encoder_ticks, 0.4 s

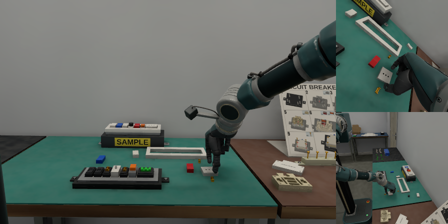R joints 1 65 -43 101 18 -31 54, 418 -319 30, 0 0 -100, 100 6 0, 30, tips 15 16 124, 15 78 125, 6 44 74, -10 40 66, -22 39 59. Torso joints 875. Base. Camera -224 -176 309, 98 -1 -19, -1 -100 2
2061,2788,1561,3201,2250,1700,2660,30,15,16,124,15,78,125,6,44,74,-10,40,66,-22,39,59,875,0,0,2048

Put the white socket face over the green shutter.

2065,2765,1552,3167,2245,1719,2646,30,15,16,124,15,77,125,7,44,74,-10,40,66,-21,39,59,875,0,0,2048
